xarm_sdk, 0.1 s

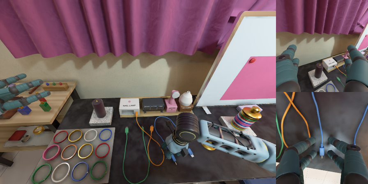R 333 -146 29, 2 1 -100, 33 -94 0, 26, tips 19 -21 131, 19 21 131, -19 21 131, -19 -21 131. L 385 340 359, 88 -48 -7, -46 -87 16, 112, tips 19 66 131, 19 -66 131, -19 -66 131, -19 66 131. Base. Camera 136 4 558, 75 3 -66, 4 -100 0
right.set_servo_cartesian([333.0, -145.7, 29.0, -179.9, -1.4, 19.3])
right.set_gripper_position(196)
right.move_thumb(18.6, -21.2, 131.4)
right.move_index(18.6, 20.8, 131.3)
right.move_middle(-18.6, 21.0, 131.0)
right.move_ring(-18.6, -21.2, 131.4)
left.set_servo_cartesian([384.7, 339.9, 359.5, 113.6, -79.7, 38.1])
left.set_gripper_position(850)
left.move_thumb(18.6, 66.1, 131.0)
left.move_index(18.6, -66.2, 131.0)
left.move_middle(-18.6, -66.2, 131.0)
left.move_ring(-18.6, 66.2, 131.0)
base.move(0.0, 0.0, 0.0)

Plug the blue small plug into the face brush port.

right.set_servo_cartesian([332.8, -146.3, 13.7, -179.9, -1.6, 19.2])
right.set_gripper_position(201)
right.move_thumb(18.7, -21.2, 131.3)
right.move_index(18.6, 21.5, 131.2)
right.move_middle(-18.6, 21.1, 131.0)
right.move_ring(-18.6, -21.3, 131.4)
left.set_servo_cartesian([384.3, 339.9, 359.7, 113.3, -79.8, 38.4])
